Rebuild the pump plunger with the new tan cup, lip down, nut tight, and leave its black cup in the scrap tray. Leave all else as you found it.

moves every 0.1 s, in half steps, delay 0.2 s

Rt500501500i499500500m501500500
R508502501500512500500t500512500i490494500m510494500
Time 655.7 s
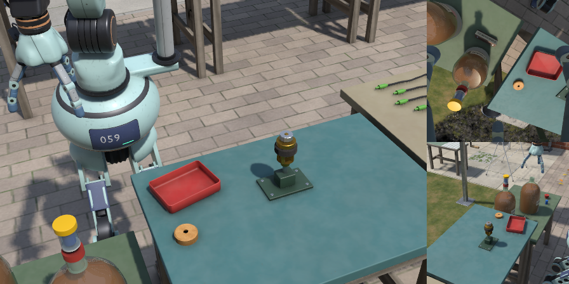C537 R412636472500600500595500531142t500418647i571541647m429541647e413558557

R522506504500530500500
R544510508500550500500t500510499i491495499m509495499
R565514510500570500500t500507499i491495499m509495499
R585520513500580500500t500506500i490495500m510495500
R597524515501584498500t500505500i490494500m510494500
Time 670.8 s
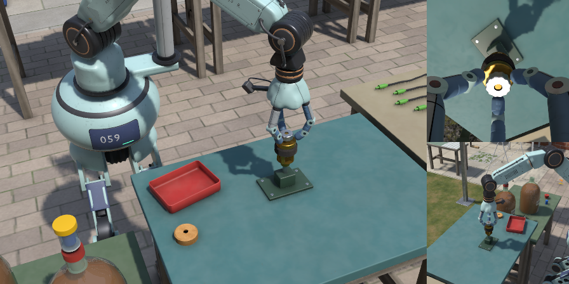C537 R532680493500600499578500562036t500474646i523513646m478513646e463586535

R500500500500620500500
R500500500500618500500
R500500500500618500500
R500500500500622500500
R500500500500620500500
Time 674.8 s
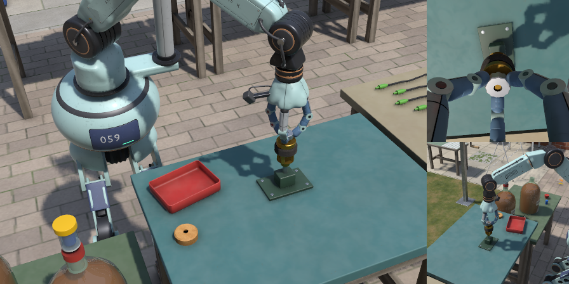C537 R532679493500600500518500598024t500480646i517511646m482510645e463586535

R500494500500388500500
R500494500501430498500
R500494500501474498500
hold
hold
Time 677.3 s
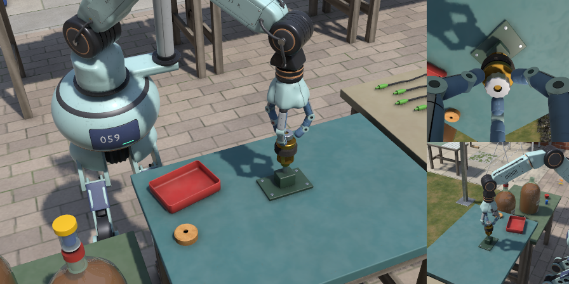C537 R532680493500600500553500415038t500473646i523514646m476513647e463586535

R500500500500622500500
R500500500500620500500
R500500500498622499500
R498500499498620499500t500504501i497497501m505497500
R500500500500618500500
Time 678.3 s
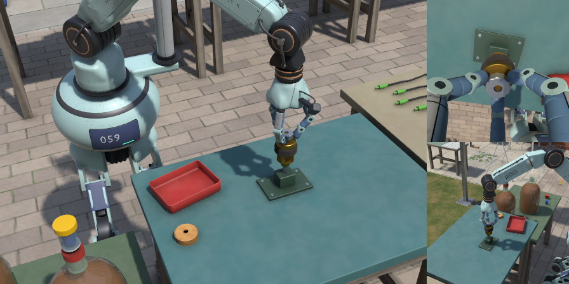C537 R532680493500600500400500509028t500478646i519511647m481511647e463586535

R500498500500388500500t500509496i488493494m513492493
R500498500500380500500t500510496i488492494m514492493
R500498500500380500500t500511495i487491493m516492492
R500498500500380500500t500513494i485490491m518491490
R500498500500378500500t500514494i484489491m519490490
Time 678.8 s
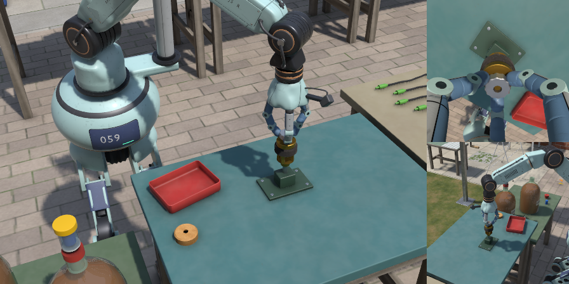C537 R532680493500600500417500444025t500479646i517511646m482510646e463586535

R500498500500380500500
R500498500500380500500
R500498500500378500500
R498498499500382500500
R498498499500380500500
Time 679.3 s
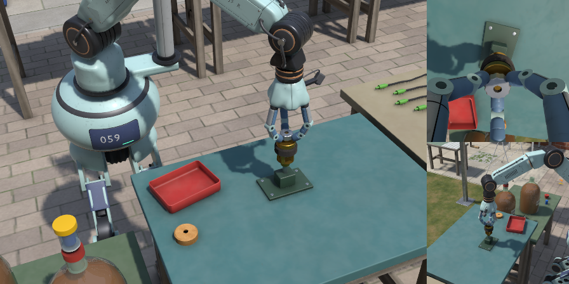C537 R532680493500600500516500401025t500480646i517510646m482510646e463586535

R500498500500380500500
R500498500500380500500
R500498500500378500500
R500498500500378500500
R500498500500380500500
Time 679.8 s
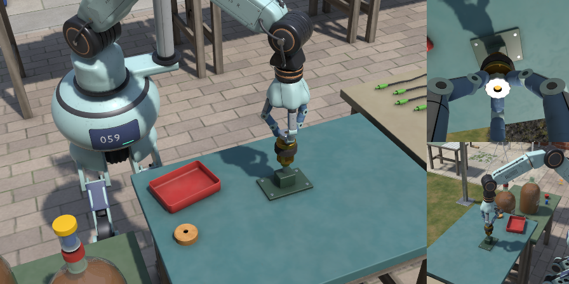C537 R532680493500600500596500471025t500480646i517510646m482510646e463586536

R498498499500378500500
R498498499500382500500
R500498500500380500500
R500498500500378500500
R500496500500378500500
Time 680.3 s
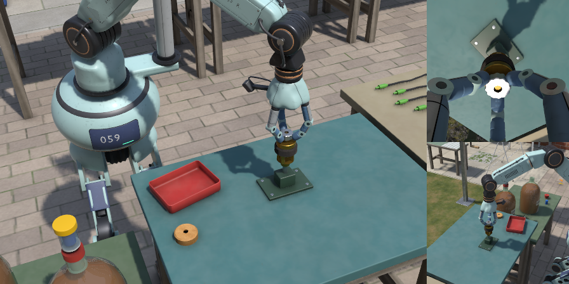C537 R532680493500600500568500573025t500480646i517510646m482510646e463586535

R500496500500378500500
R500496500500380500500
R500494500500380500500
R500494500500386500500
R500494500500430500500
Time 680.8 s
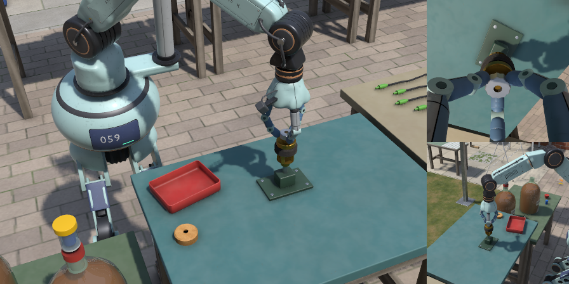C537 R532679493500600500463500593025t500480646i517510646m482510646e463586535

hold
hold
hold
R500498500t500507497i492494496m510495496
R500500500500508500500t500499500i499500500m500499500
R500500500500548500500t500498500i502501500m498501500
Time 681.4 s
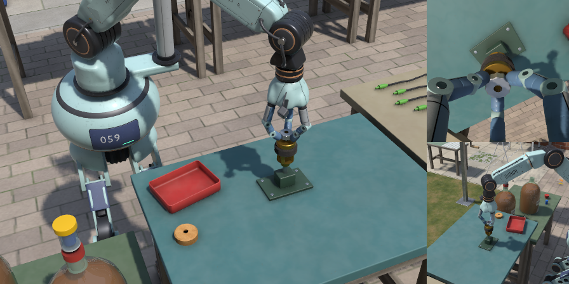C537 R532679493500600500428500570025t500480646i518510646m482510646e463586535

R500500500500594500500t500496500i503502500m497502500
R500502500500614500500t500496500i503502500m497501500
R500502500500620500500
R498500499500620500500m498501500
R498500499500620500500t500499500i501501500
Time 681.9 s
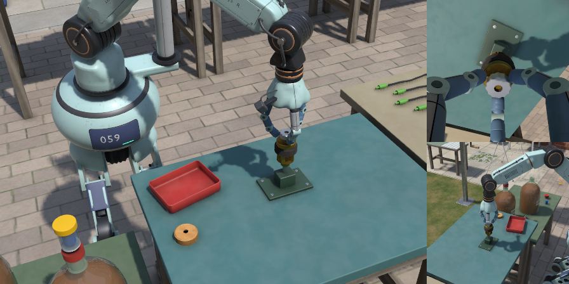C537 R532679493500600500489500599034t500475646i521512647m479512647e463586535

R499500502500620500500i501501500
R499500502500620500500
R500500500502620501500i501500500
R500500500502620501500
R500502500500620500500
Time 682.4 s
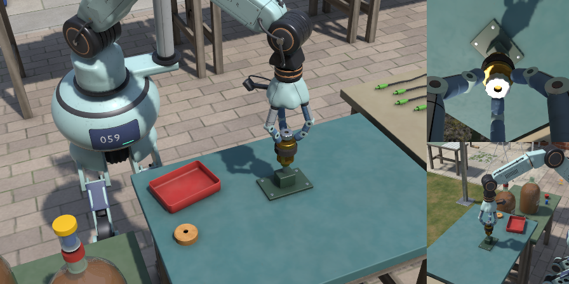C537 R532679493500600500585500553037t500473646i523514647m477513647e463586536

R500500500499620502500
R500500500500620500500
R500500500500620500500
R500500500500620500500
R500500500500620500500t500505500i495497500m505497500
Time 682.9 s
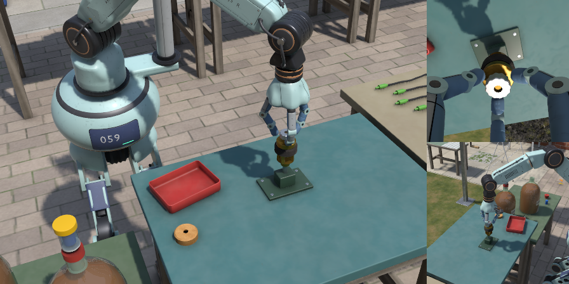C537 R532680493500600500585500447037t500473646i523513647m477513647e463586535

R500500500500622500500
R500500500500620500500t500505500i495497500m505497500
R500500500500620500500t500501500i498499499m502499499
R500500500500602500500t500506498i491496496m509495496
R500500500500522500500t500511495i484492492m515491492
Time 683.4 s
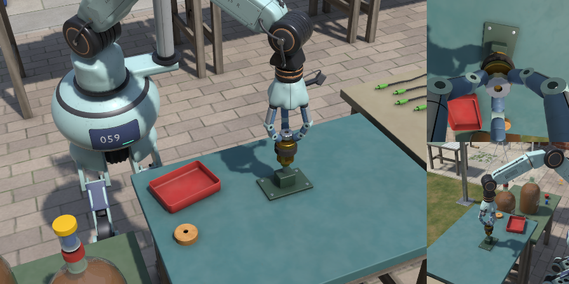C537 R532679493500600500489500401029t500478647i520511647m481511647e463586535

R500500500500430500500t500515493i481490490m518488489
R500498500500388500500
R500498500500380500500t500513494m518490490
R500498500500378500500
R500498500500378500500i484490491
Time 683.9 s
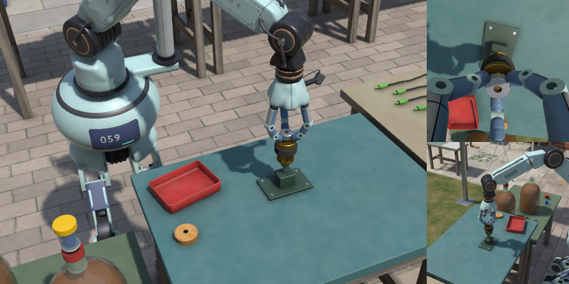C537 R532680493500600500515500401024t500480646i517510646m482509646e463586535

R500498500500382500500
R500498500500380500500
R500498500500380500500
R498498499500378500500
R498498499502382501500
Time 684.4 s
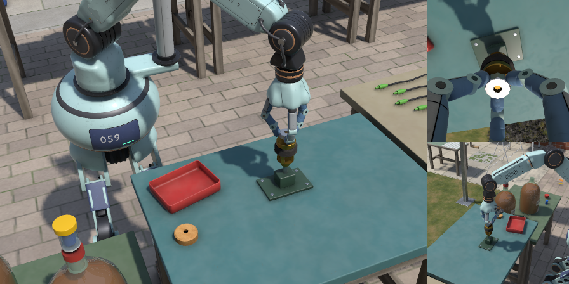C537 R532680493500600500596500471024t500479646i517510646m482509646e463586536

R500498500502380501500
R500498500500380500500
R500498500500382500500
R500498500500380500500
R500496500501378498500
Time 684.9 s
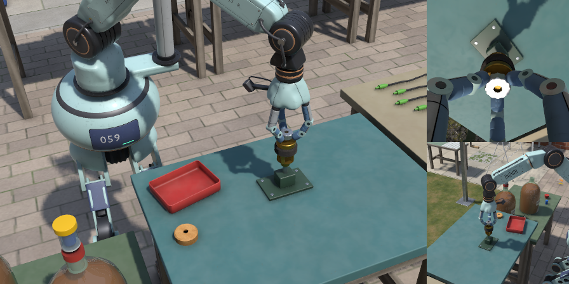C537 R532679493500600500568500573024t500480646i517510646m482509646e463586535

R498496499501380498500i484489491m519491490
R498498499500378500500
R500498500500380500500
R500496500500386500500
R500498500500430500500
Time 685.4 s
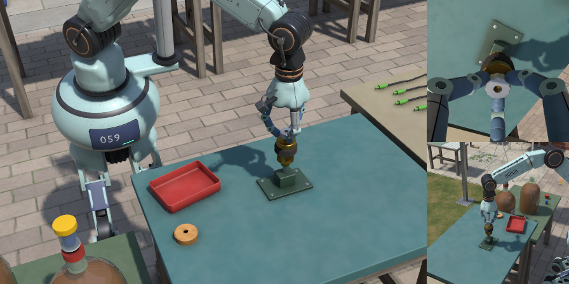C537 R532679493500600500463500593024t500480646i518509646m483510646e463586535

R500498500500474500500
R500500500
Rm517490491
hold
hold
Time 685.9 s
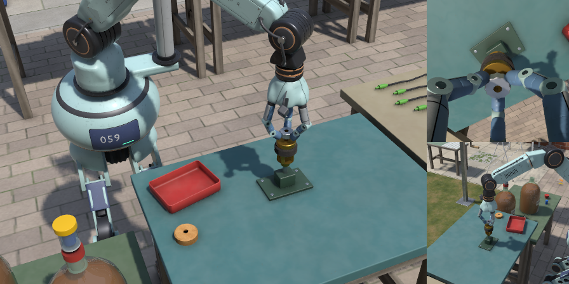C537 R532679493500600500428500569024t500480646i518509646m483510646e463586535

R500500500
R500502500
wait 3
R500502500t500507497i491495496m509494496
R500502500500508500500t500499500i499500500m501500500
R500502500500550500500t500498500i502501500m498501500
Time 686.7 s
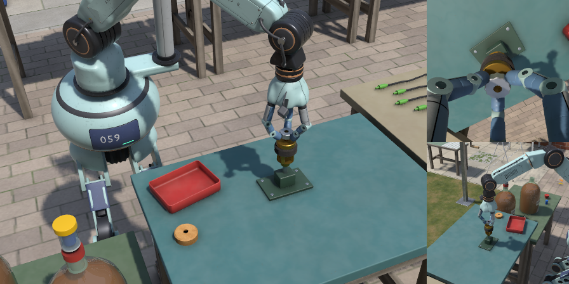C537 R532679493500600500428500569024t500479646i518509646m483510646e463586535

R500500500500594500500t500496500i503502500m497502500
R500500500500616500500i503502500
R500500500500618500500m498501500
R500500500500622500500t500499500i502501500m497502500
R500500500499622502500t500504500i496498500m504498500
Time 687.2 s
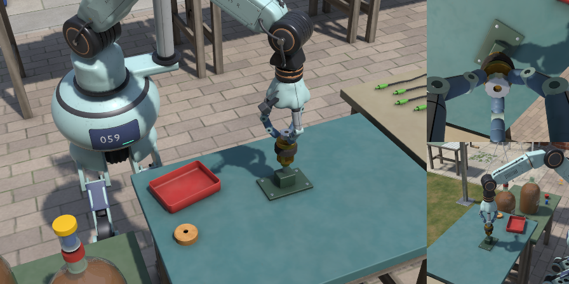C537 R532679493500600500477500597032t500475646i521511646m480512647e463586535

R500500500499618502500
R500500500500620500500
R500500500500620500500t500499500i499500499m501499499
R500500500500604500500t500505498i492496496m508495496
R500500500500522500500t500511495i485492492m515491492
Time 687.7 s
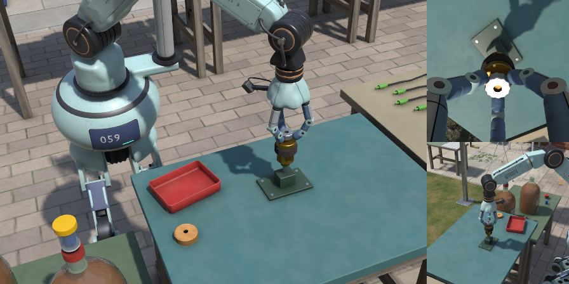C537 R532679493500600500578500562028t500478646i519511647m481511647e463586535

R498500499500432500500t500514494i481490490m519489490
R498498499500388500500m518490490
R500498500500382500500i485487491m520492490
R500498500500380500500i488483491m522497490
R497496501500378500500i490478491m522502491
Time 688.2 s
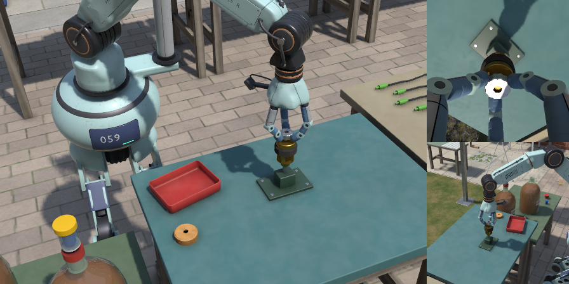C537 R532679493500600500576500565025t500479645i514514645m480506646e463586535

R497494501500378500500i494474491m522506491
R496494500500378500500i495473491m521507492
R496494500500376500500t500513494i495472491m522509493
R493494497500386500500m518507494
R492494493500426500500t499515493m514503495
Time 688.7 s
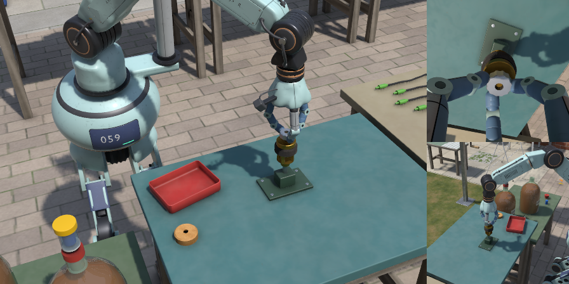C537 R533679493500600500475500597022t500479646i509518644m484503644e463586536

R494494489500472500500t499514494i501474493m508496496
hold
Rt499515493m509493495
R499500497500500500500t499516493i502475494
hold
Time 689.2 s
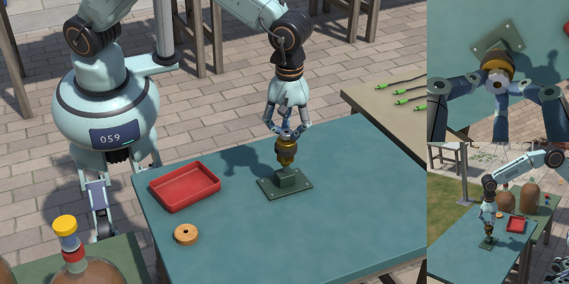C537 R532679494500600500428500570022t500477646i506517643m489512644e463586536

hold
R500500496t499517492m508493495
R501500498
hold
Rt499517492i502476494m507493496
hold
Rt499517492i501479495m506493496
Rt500508497i500490498m503497498
Rt500499500i500501500m500501500
R501500498t500498500i502501500m498501500
Rt500496500i505501500m496502500
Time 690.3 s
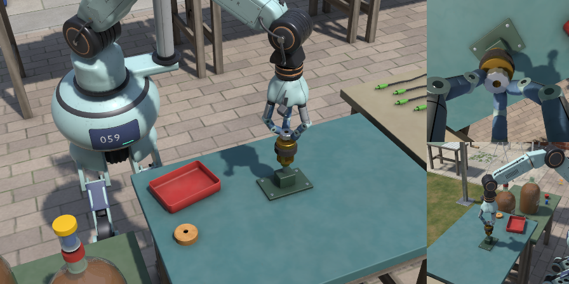C537 R532679494500600500428500570022t500476647i506516643m489510644e463585536

Rt500491500i514504502m488505501
Rt500494500i518502503m487505502
Rt500498500i517498503m490503502
Ri509497501
R499502497i503497501m497500501
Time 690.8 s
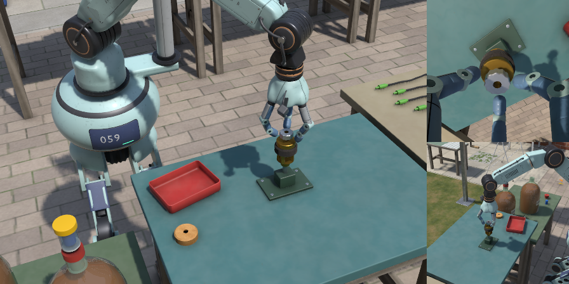C537 R532679494500600500428500570043t500467647i521519646m477515646e463585536

R499504491t500501500
R499504491498530499500i500499500m499500500
R500502496498578499500
R500500500500610500500
R500500500500620500500
